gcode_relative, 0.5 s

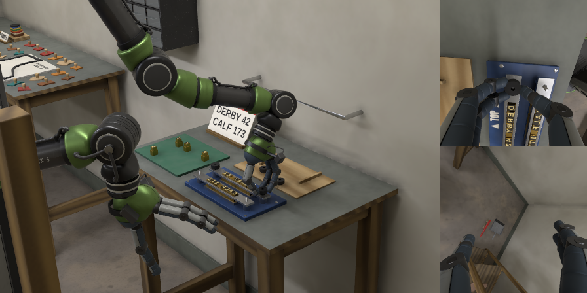R 361 -230 229, 67 -2 -74, 74 -2 67, 126, tips 0 -75 146, 12 74 147, -12 74 147. L 486 343 47, 2 2 -100, -75 -66 -2, 15, tips 0 17 144, 12 -17 146, -12 -12 145. Base. Camera 547 -1251 888, -10 91 -41, 100 8 -4

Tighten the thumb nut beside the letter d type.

T1 G91 G1 X0.2 Y0.4 Z0.0
T2 G91 G1 X0.3 Y0.6 Z-1.5 A-0.4 B1.0 C-62.4 S0.0
M100 (base) 0.2 0.2 0.0
